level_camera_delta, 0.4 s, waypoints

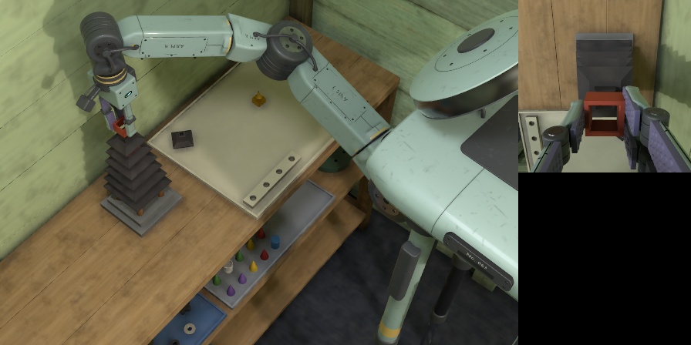R -292 1198 991, 0 100 0, -76 0 65, 31. Base. Camera 2247, -1 81 58, 100 1 0

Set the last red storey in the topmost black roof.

R499503499500500500491 B500500500
